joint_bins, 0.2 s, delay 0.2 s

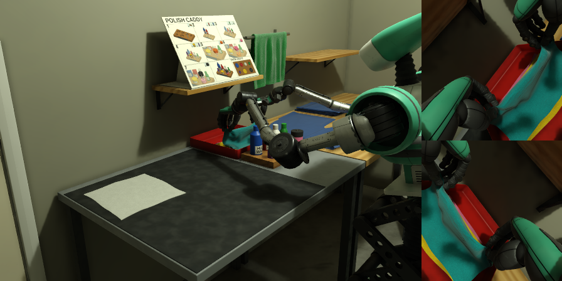R joints 76 18 -44 72 35 -63 11, 748 -84 903, 26 0 -96, 89 38 24, 0, tips 15 45 122, 19 57 126, 4 52 124, -13 49 122, -28 51 109. L joints 74 18 -38 72 35 -64 7, 747 98 903, 27 -1 -96, -89 38 -25, 0, tips 16 -46 122, 22 -59 126, 4 -57 125, -12 -52 122, -27 -54 109. Torso joints 162. Base. Camera -303 1305 1365, 66 -68 -30, -73 -69 -3

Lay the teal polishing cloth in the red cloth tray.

131 122 128 111 130 137 121 0 128 128 128 128 128 128 128 128 128 128 128 128 128 128 128 130 123 127 113 129 137 122 0 128 128 128 128 128 128 128 128 128 128 128 128 128 128 128 128 128 128 128
